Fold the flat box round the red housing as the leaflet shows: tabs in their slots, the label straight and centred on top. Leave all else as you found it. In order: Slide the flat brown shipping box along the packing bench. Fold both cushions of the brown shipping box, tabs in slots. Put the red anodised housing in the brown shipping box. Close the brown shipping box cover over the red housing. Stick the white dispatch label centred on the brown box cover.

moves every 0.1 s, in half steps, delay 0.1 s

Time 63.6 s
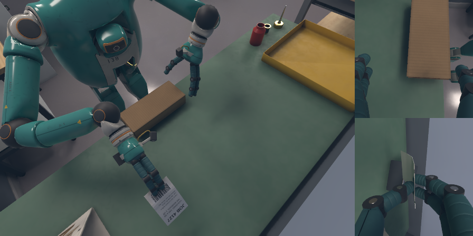C558 R480637284560544433538411476000t500493644i512507646m488506647e370628319 L497644378458584464435500576126t500575645i512426647m488426647e527636462

R478500597504448507500e429464494
R478496597504448509500
R480498598504448509500
R480500598504448509500
R481500596504448509500
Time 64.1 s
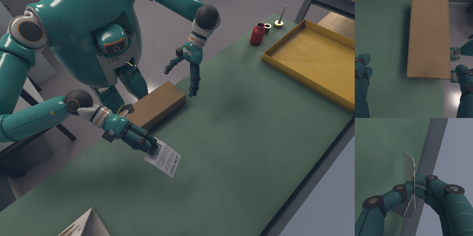C558 R475637311580551468553415495000t500493644i512507646m488506647e354618318 L496644378458584464435500576126t500575645i512426647m488426647e528636462

R481498596504448509500
R481498596504450507500
R481498596504448507500
R483498596504448509500
R483496596504448509500
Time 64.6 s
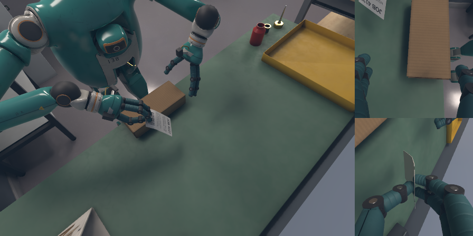C558 R469637338580559508557420519000t500493644i512507646m488506647e350608317 L496644378458584464435500576126t500575645i512426647m488426647e528636462

R484498597504448509500
R484498597504448509500
R486498591502452508500
R492500557501470504500
hold
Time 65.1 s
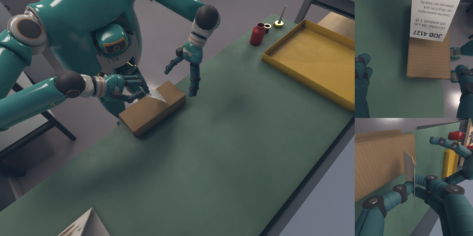C558 R465637364564564543549423541000t500493644i512507646m488506647e358610316 L497644378458584464435500576126t500575645i512426647m488426647e528636462

R500500500502498502500
hold
hold
R511514496
R521528493
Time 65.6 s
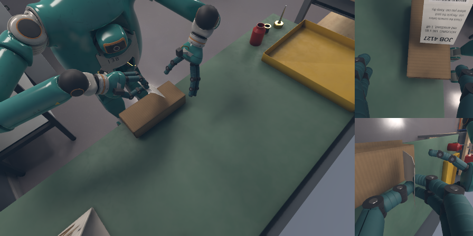C558 R465637365562564545549423542000t500493644i512507646m488506647e359611315 L496644378458584464435500576126t500575645i512426647m488426647e528636462

R515530493
R503526495t500507497i500494498m500491496
R492526490
R482532483
R477538480
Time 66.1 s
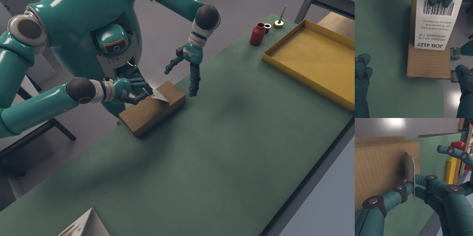C558 R466645362562564545549423542000t500493644i512507646m488505646e358615316 L497644378458584464435500576126t500575645i512426647m488426647e528636462

R480544482
R483546485
R485542489
R492528491
hold
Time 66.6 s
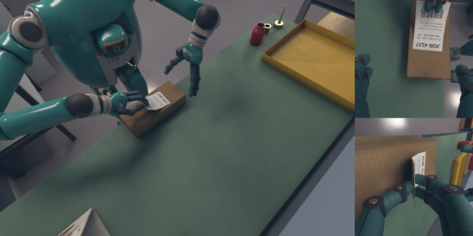C558 R462655359562564545549423542000t500493644i512507646m488505646e352618318 L496644378458584464435500576126t500575645i512426647m488426647e528636462

hold
hold
R500500500498498500500 L492518471503500497500
R500500500500494500500 L482536443507500492500
R500500498500494500500 L477542431509502492500
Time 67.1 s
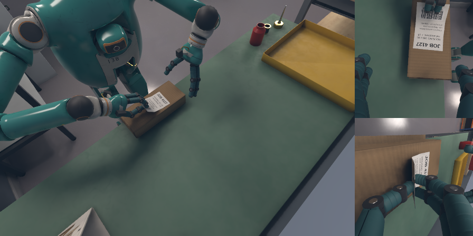C558 R461657358562565545549424542000t500493644i512507646m488505646e352618319 L496646376459584465435500576126t500575645i512426647m488426647e527636460

R500500500500494500500 L479540437507500492500
R500498500 L480538453503500493500
L483534469501500496500
L491520486
hold
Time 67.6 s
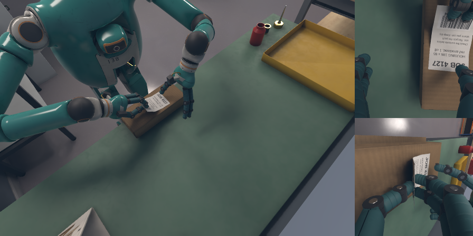C558 R461657358560565547547424544000t500493644i512507646m488505646e353619319 L490657361464588470435500576126t500575645i512426647m488426647e521636446

hold
L500500500
R500498502 L501498504
R503484505 L508484521498500502500
R508468509e511482494 L517466541495500505500
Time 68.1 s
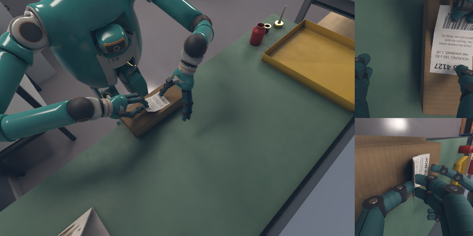C558 R461656358560565547547424544000t500493644i512507646m488505646e353618318 L490657361464588470435500576126t500575645i512426647m488426647e522637448

R513460514e517478492 L519460551495500507500
R515456515 L519458553495500507500
R518460517 L519460551495500505500
R520464516 L518464547495500505500
R517468515i500493497m500493497 L512476530
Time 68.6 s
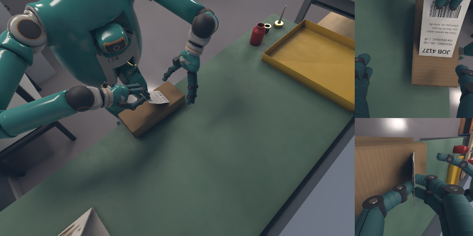C558 R465646362560565547547424544000t500493645i512507646m488505646e358615317 L495647374460585465435500576126t500575645i512426647m488426647e526636458

R512474510
R505486503
hold
hold
hold
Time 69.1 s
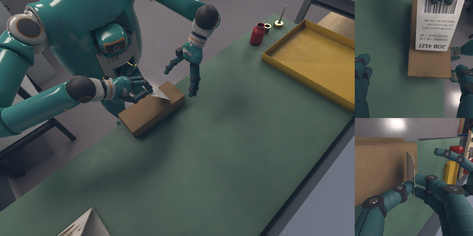C558 R468641364560565547547424544000t500493645i512507646m488505646e362613316 L496644377459584465435500576126t500575645i512426647m488426647e528635461

R498504498
R493508497
R491512494
R488516492
R485524487
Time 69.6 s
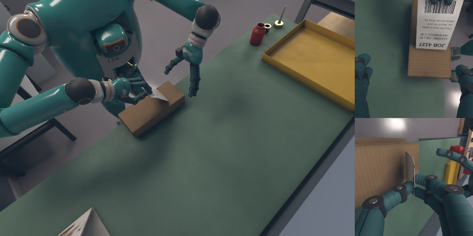C558 R467642363560564547547424544000t500493645i512507646m488505646e360614316 L496644377459584465435500576126t500575645i512426647m488426647e528635461

R480530484
R480536482
R482540483500502500500
R485542487
R488540490
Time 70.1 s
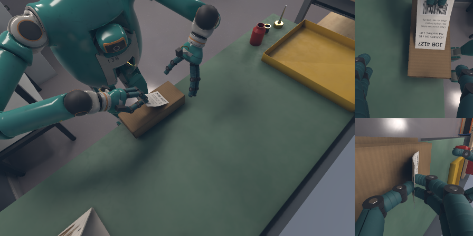C558 R462651359560564547547424544000t500493645i512507646m488505646e353616318 L496644377459584465435500576126t500575645i512426647m488426647e528635461

R492526493
hold
hold
hold
R502500500 L489522470503500497500
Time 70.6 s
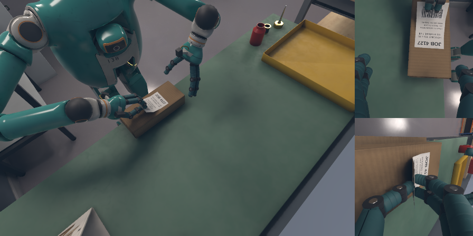C558 R460657358560564547547424544000t500493645i512507646m488505646e351618319 L496644377459584465435500576126t500575645i512426647m488426647e528635461

R502500502 L479542439507500494500
L472550426509500492500
R502500500 L473548432506500491500
L476544452503500493500
L480540472
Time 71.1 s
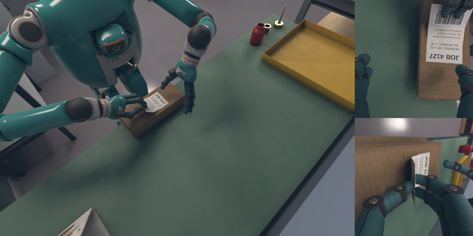C558 R460657358560564547547424544000t500493644i512507646m488505646e351618319 L490655362463588470436500577126t500575645i512426647m488426647e522636447

L489536488
L497532497500500500500
L500518500
L498516502
Lt500498501
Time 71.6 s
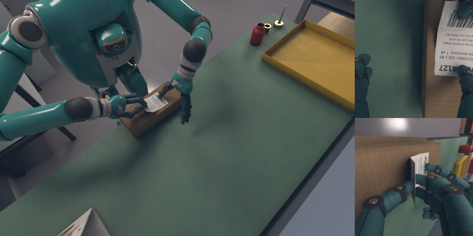C558 R460656358560565547547424544000t500493644i512507646m488505647e351618319 L489661359463588470436499576126t500576645i512426647m488426647e520638446

hold
Lt500497502
hold
R500498500
Lt500496502
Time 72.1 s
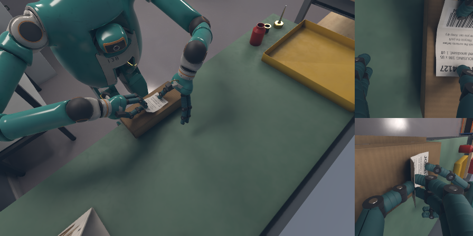C558 R460657358560564547547424544000t500493645i512506646m488506647e351618319 L488661360462588471436497576126t500577645i512426647m488426647e520638446

R500498502
hold
Lt500495502
hold
R500500500t500503499i500497499m500496498 L498502502
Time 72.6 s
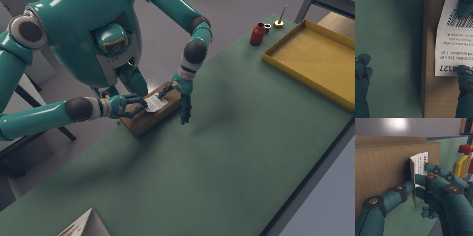C558 R460656358560565547547424544000t500493645i512506646m488506647e351618319 L488661360462588471436497576126t500577645i512426647m488426647e520638446

R500502500t500501500i500499500m500499500 L500488502
Rt500498500i500502500m500501500 L490482490
R500502500t500497500i500503500m500503500 L469486472t500498500
Rt500496500i500504500m500504500 L463506471t500502499
Rt500493500i500506500m500508500 L480522484
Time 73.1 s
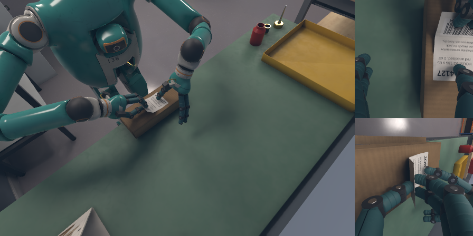C558 R461657358560565547547424544000t500491645i512508646m488507647e351618319 L485659357464588470436499577126t500572647i512426647m488426647e519637443

Rt500492500i500505500 L495524497t500503499
Rt500493500i500504500 L500522502
R497500497t500495501 L498524502
R492500493
R490498490
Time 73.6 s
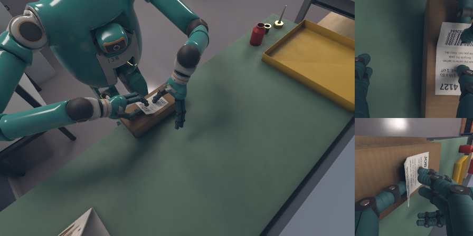C558 R460657358560564547548424544016t500481646i512514646m488515647e351618319 L483661355462588471435497576126t500578644i512426647m488426647e517638441

R487494486 Lt500497501
R481494479t500501499 Lt500496502
R473496471
R466496464t500502499e465472507 Lt500496502
R463494459t500502498e461466508 Lt500496501
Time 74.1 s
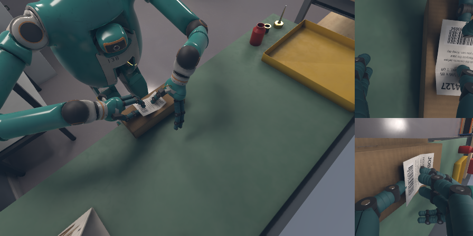C558 R456657356560564548547423543017t500481647i512514646m488515647e345616320 L481661354461587470434496575126t500576645i512426647m488426647e516638440

R471494469t500502499e469474507
R490500490t500502500
Lt500494502
hold
Lt500493503
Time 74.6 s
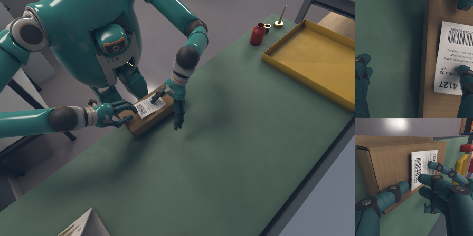C558 R451656350560564547547424544014t500484645i512514646m488515647e341612321 L482662354461587471434496575126t500577644i512426647m488426647e517638440

hold
hold
R502502502 Lt500492504
hold
hold
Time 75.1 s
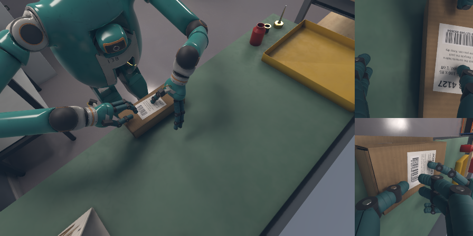C558 R451656350560564547547424544013t500484645i512514646m488515647e342612321 L482662354461587471434496575126t500577645i512426647m488426647e517638441

R502500500 Lt500492503
Lt500491503
L507512505
R499506496 L507490505
R494512493 L502468510494504491500t500491503
R495514495 L476464534490502490500
R498512498 L450480562487502488500t500504499
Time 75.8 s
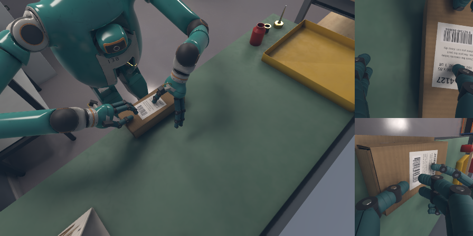C558 R451658350560564547547424544013t500484645i512514646m488515647e341613322 L482659356463588470435498576126t500569648i512426647m488426647e518637441

R500512502 L437496579485502487500t500507498
R500510500 L437500579485500487500
R500508500500500500500 L443512569483500485500
Rt500497501 L449524560480502482500
L453530551477502480500t500501499
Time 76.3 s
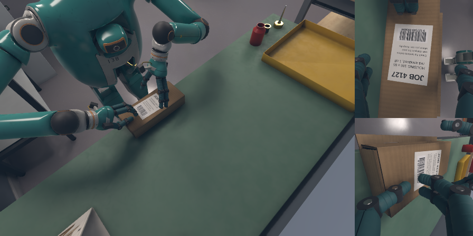C558 R450660349560564547547424544010t500487644i512514646m488515647e341614322 L467658376476586456437521574126t500575646i512426647m488426647e519646455

Rt500495502 L460532545477500480500
Rt500494502 L475528528485500489500
L490524512
Rt500493502 L498524502
L500524500
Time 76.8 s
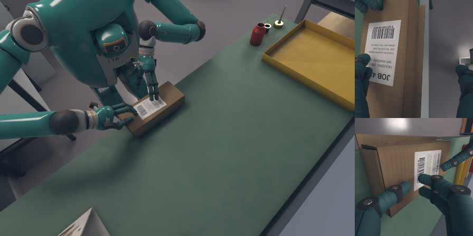C558 R450660349561564547547424544011t500487644i512514646m488515647e341614322 L460664383485582444440538571126t500575645i512426647m488426647e516652462

Rt500493503 L500518500
Rt500492503 Lm500501500
R500506500 L502504500502500500500
Rt500492503
Rt500491503 Lm500503501
L502508500m500504501
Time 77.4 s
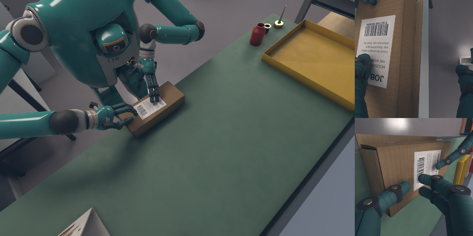C558 R450659349561564547547424544011t500486645i512514646m488515647e341614322 L460667383485582444440538571126t500575645i512426647m488424646e516654464

Rt500490503 L502512502
L505512505m500505502
Rt500489503 L508512507
L512510508m500508503
L514508507m500509504
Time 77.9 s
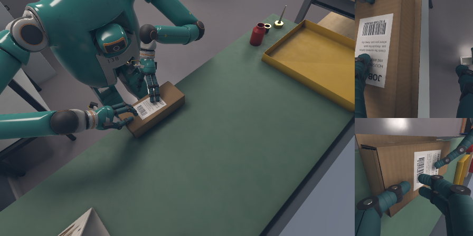C558 R450659349561564547547423544012t500486645i512514646m488515647e341614322 L460668384486581443441539571126t500575645i512426647m488421644e516654466

Rt500488503 L514508507m500511504
L512508508m500512505
Rt500488503 L509508506m500513505
Rt500487503 L507508505
Lm500514506
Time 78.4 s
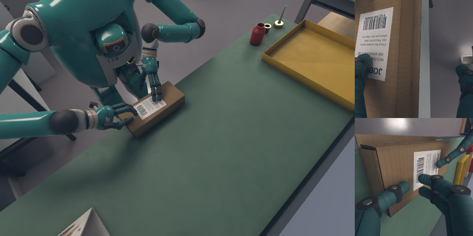C558 R450659349561564547547423544012t500485645i512514646m488515647e341614322 L462668386486581443442540571126t500575645i512426647m488422644e517653468

Lm500515506
Rt500487503 L504506501m500516506
L502492500m500516506
R500512500 L499480494m500517506
Rt500486504 L484480481
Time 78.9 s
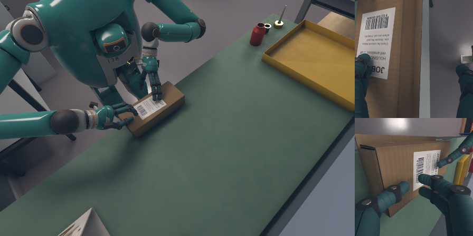C558 R451659350561564547547423544012t500485644i512514646m488515647e341614322 L462666385486581444441538571126t500575645i512426647m488431649e517653466

R500512500 L471490471
L475504477m500502500
L487516488m500498499
R500512500t500485504 L495526497m500496499
Rt500484504 L498536500m500497499
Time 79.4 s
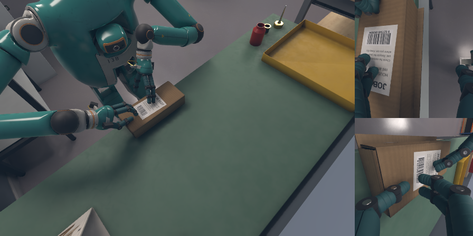C558 R450659350561564547547424544012t500485645i512514646m488515647e341614322 L457666381486581444440538570126t500575645i512426647m488433649e514653459

L501542504m500499500
L503544505
L511538504
Rt500484505 L519530502m500512505
L524526505m500516507
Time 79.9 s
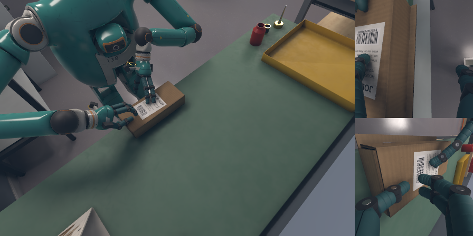C558 R450659350561564547547423544012t500485644i512514646m488515647e341614322 L456670383487579440442543570126t500575645i512426647m488416642e513656464

L524524507m500519508
L522522510i500501500m500521509
Rt500483504 L525522511512494508500m500524509
Lm500526510
Rt500482504 Li500503501m500529511
